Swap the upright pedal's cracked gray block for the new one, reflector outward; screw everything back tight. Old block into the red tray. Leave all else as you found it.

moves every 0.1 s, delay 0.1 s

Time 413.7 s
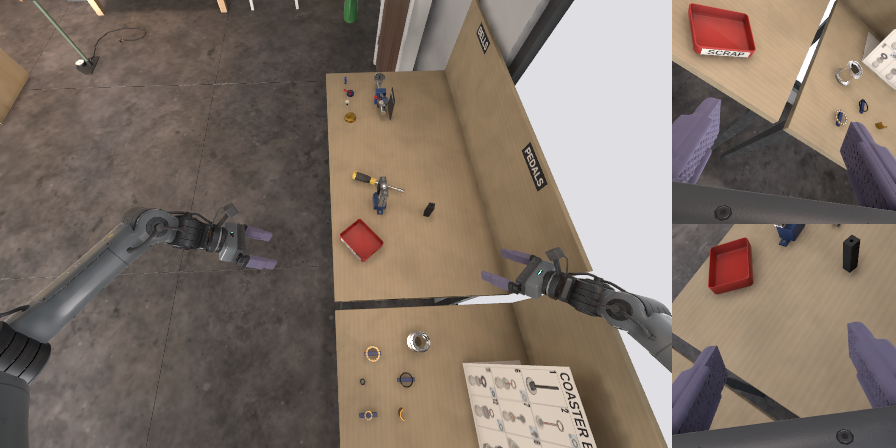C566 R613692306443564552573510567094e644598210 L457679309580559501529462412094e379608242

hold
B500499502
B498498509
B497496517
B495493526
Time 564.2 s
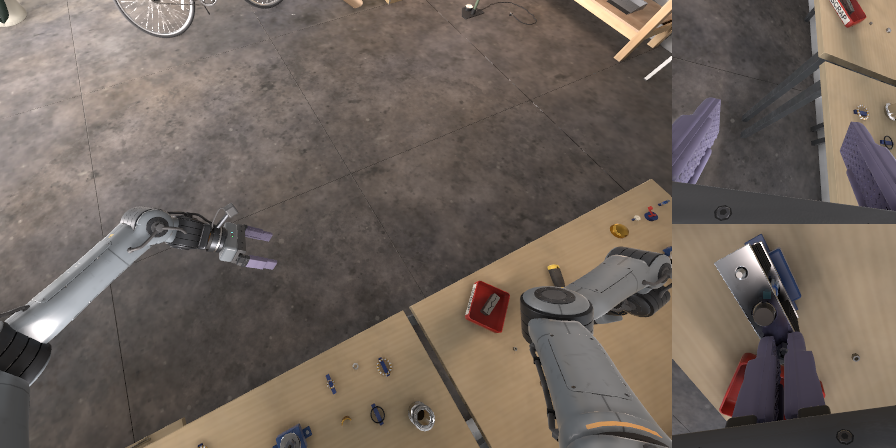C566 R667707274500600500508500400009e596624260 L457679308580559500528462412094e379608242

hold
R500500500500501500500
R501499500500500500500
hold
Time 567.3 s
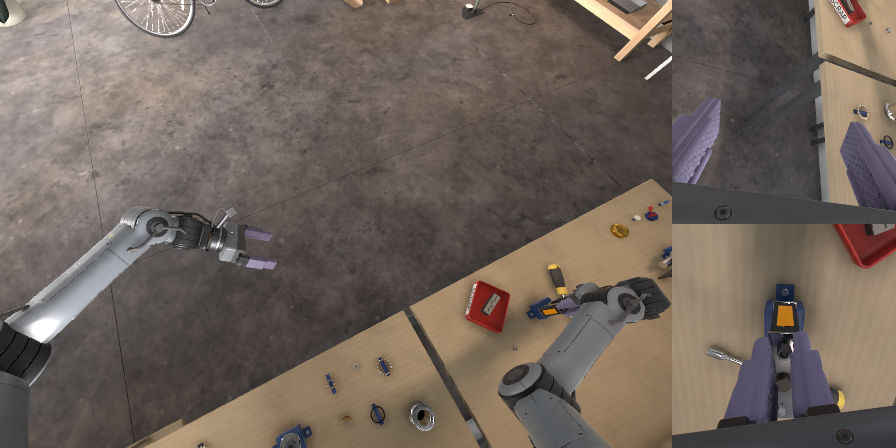C566 R667707274500600500429500571016e591644227 L457679308580559500528462412094e379608242

R500500501500446500500
R500500500500446500500
R501500500501447500500
R500500500501446501500
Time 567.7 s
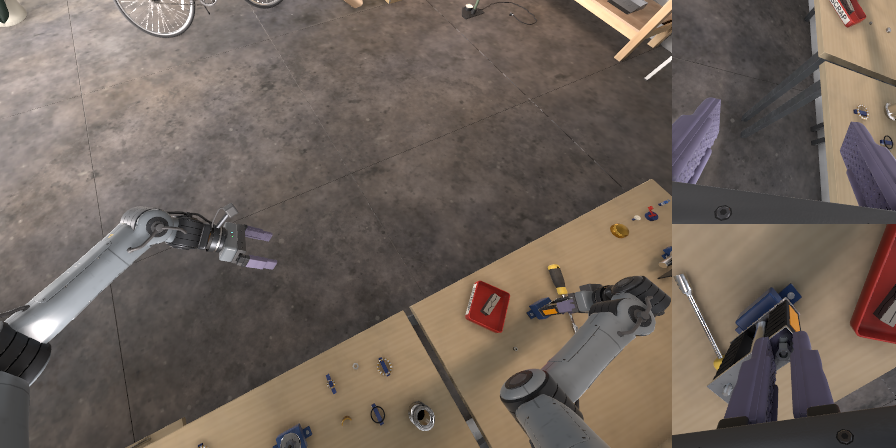C566 R667707274501600499400500495016e592644224 L457679308580559500528462412094e379608242

R500500500500446500500
R500500501500446500500
R500500500500446500500
R500499501500446500500
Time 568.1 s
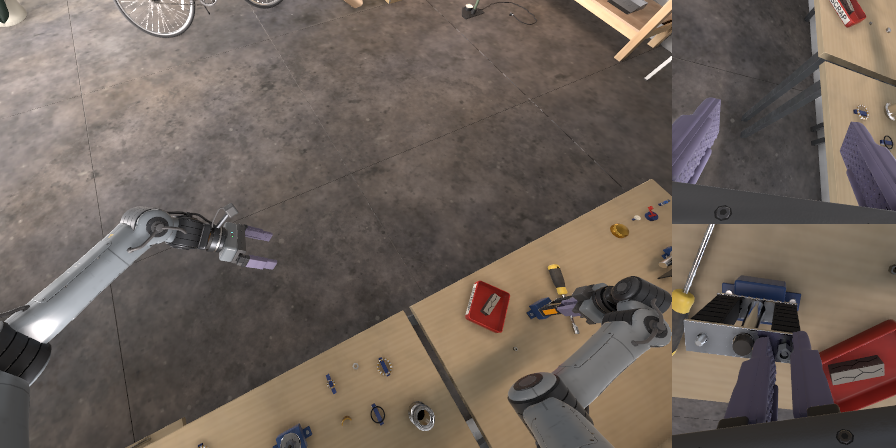C566 R667708274500600500437500422016e595643223 L457679308580559500528462412094e379608242

R499500500500446500500
R500500500500446500500e514494498
R500500500500446501500
R500500500500446501500
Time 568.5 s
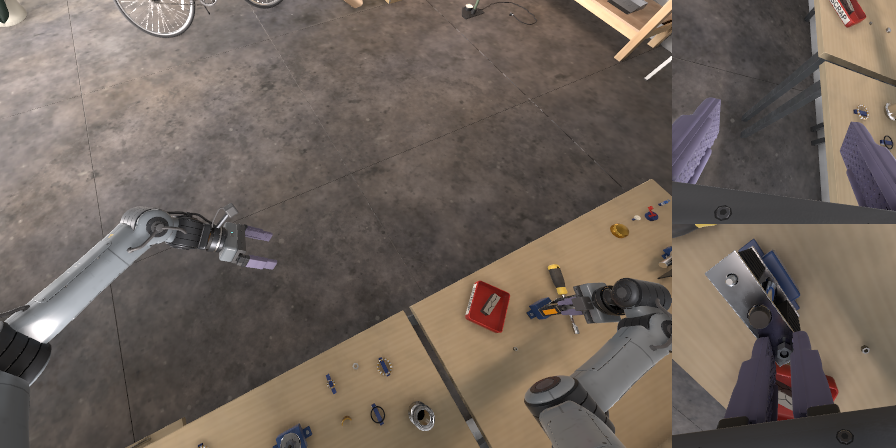C566 R667707274501600500516500401016e601641222 L457679308580559500528462412094e379608242

R501500500500447500500
R500500500500447500500e520488493
R499500500500446501500
R499500500500446501500e520486493
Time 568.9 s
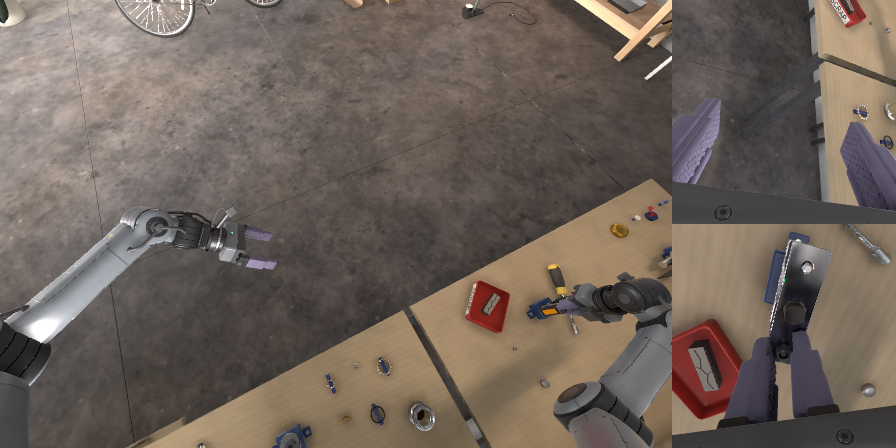C566 R668707274501600500584499445016e611636220 L457678308580559500528462412094e379608242

R501499500501446500500
R500500500501450500500
R500500499500470500500e515488495
R500500500500490501500
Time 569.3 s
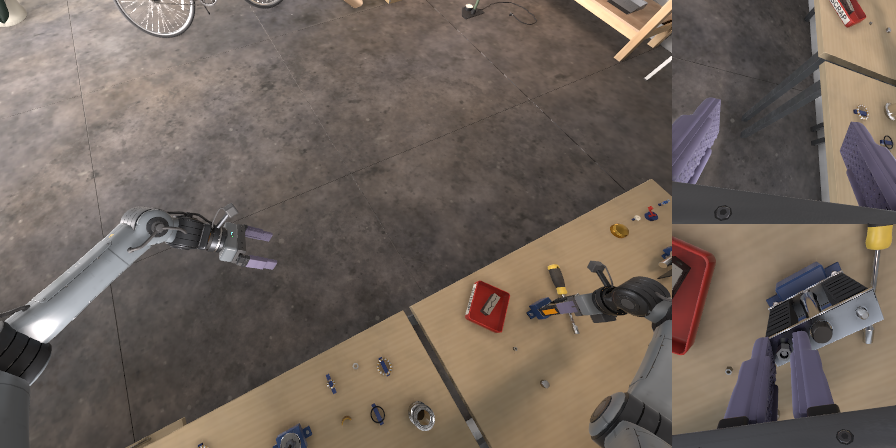C566 R667708274501600500597499524016e619629216 L457679308580559500528462412094e379608242

hold
R500500501500501500484
hold
R500500500500500500500
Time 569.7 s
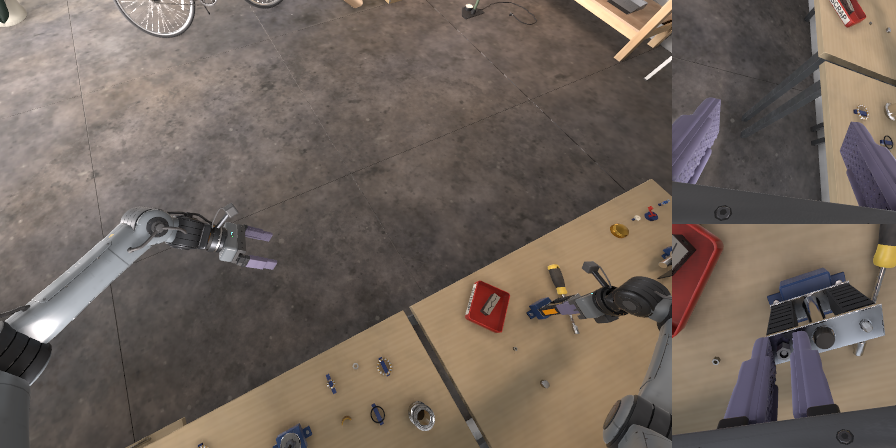C566 R667707274500600500595500532016e621628216 L457679308580559500528462412094e379608242

hold
R500500500
hold
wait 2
R500500500500523500500e500501499
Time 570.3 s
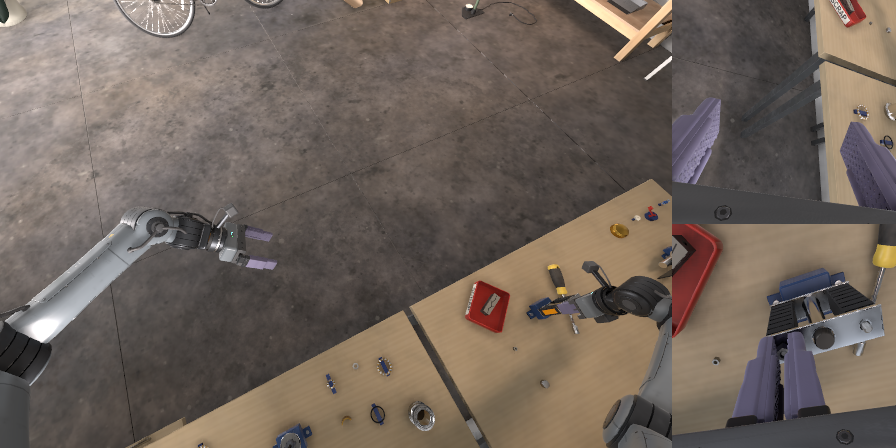C566 R667707274500600500595500532009e621628216 L457679308580559500528462412094e379608242

R500500500500547500500
R500500500500554500500e484513506
R500500500500554500500
R500500500500554500500e480515508
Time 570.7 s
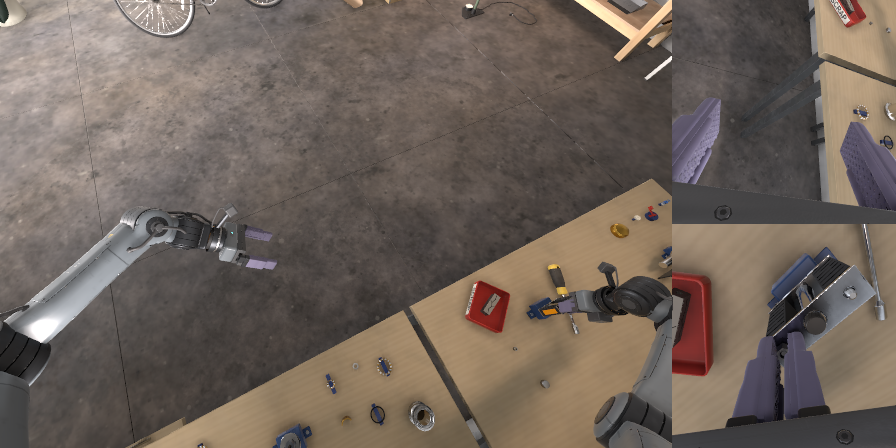C566 R667707274500600500597500477009e618630217 L457678308580559500528462412094e379608242

R500500500500554500500
R500500500500554500500
R500500500500555500500e476513508
R500500500500555500500
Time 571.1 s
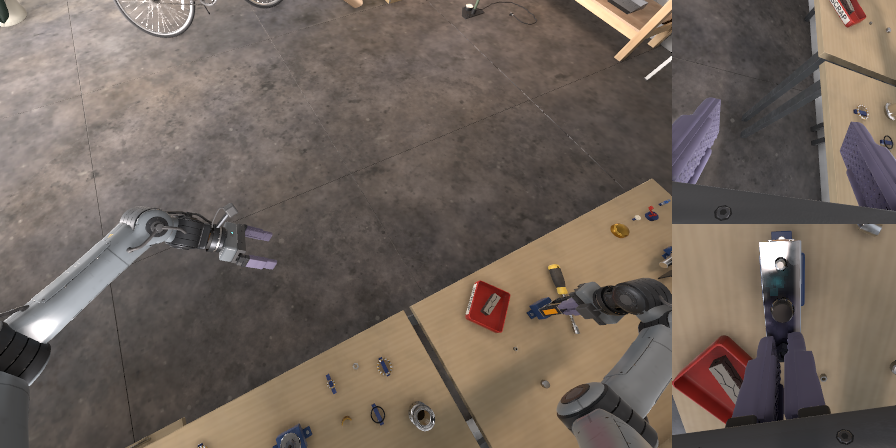C566 R668707274500600500548500412009e610636220 L457678308580559500528462412094e379608242

R500500500500554500500
R500500500501554500500
R500500500501554500500
R500500500500554501500
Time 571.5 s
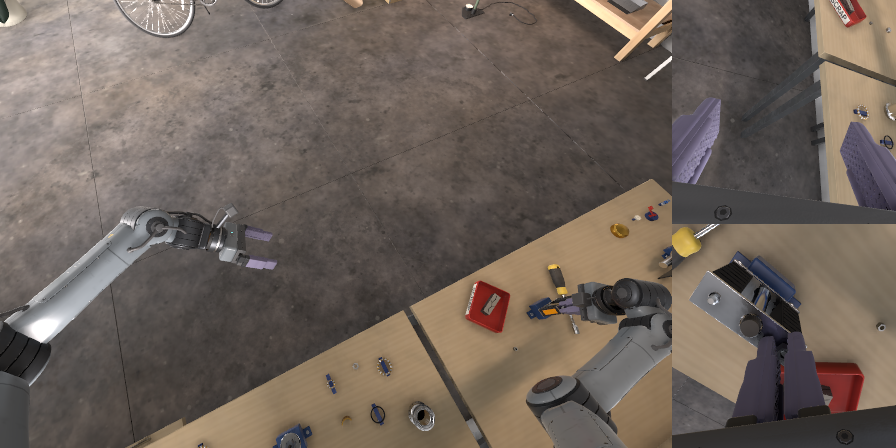C566 R667707274501600500467500406009e600641222 L457679308580559500528462412094e379608242

R500500500500554501500
R500500500500554500500
R500500501500554500500
R500500501500554500500
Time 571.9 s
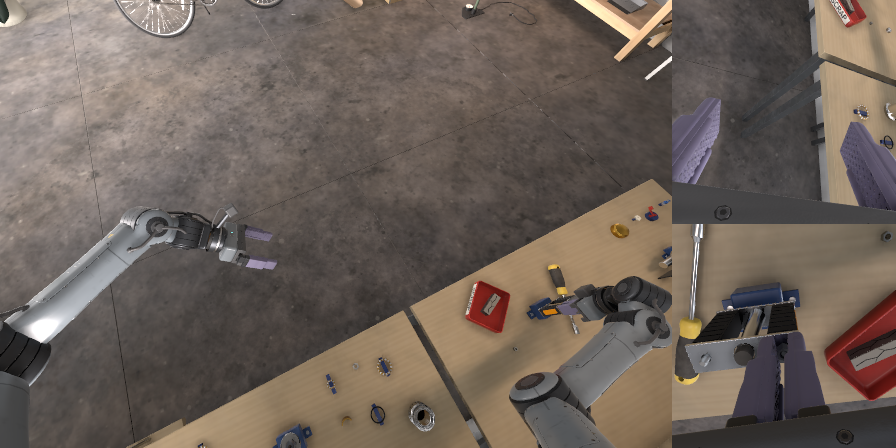C566 R667707274500600500404500471009e594644224 L457679308580559500528462412094e379608242

R500500500500554500500
R500500500500554500500
R500500500500554500500
R501500500500554500500
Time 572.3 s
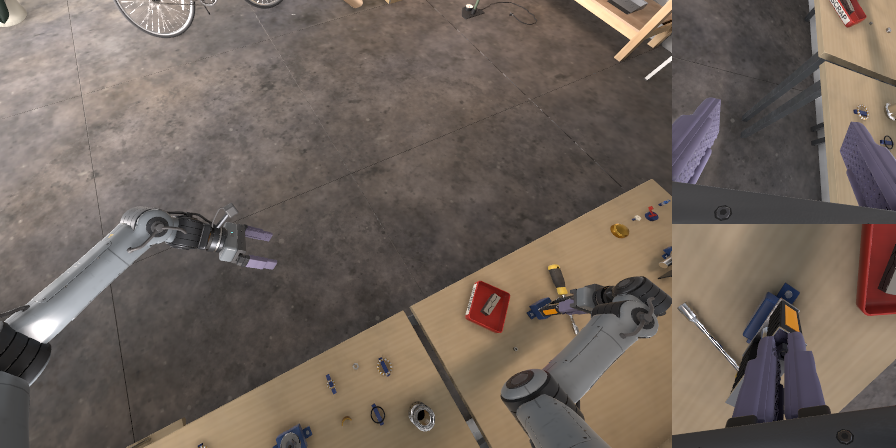C566 R667707274500600500410500543009e592644225 L457679308580559500528462412094e379608242

R501500500500554500500
R501500500500554499500
R501500500500554499500
R501500500500554500500
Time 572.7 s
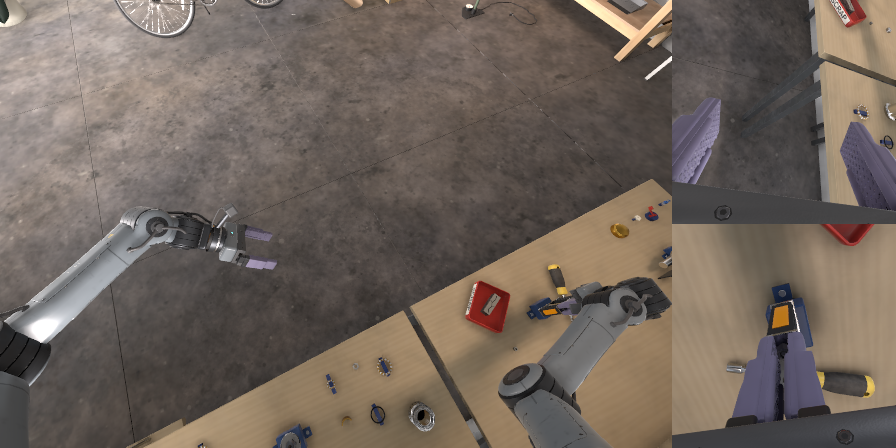C566 R667707274500600500472500596009e591644227 L457679308580559500528462412094e379608242

R501500500500554500500
R501500500500554500500
R501500500500554499500
R501500500500554499500
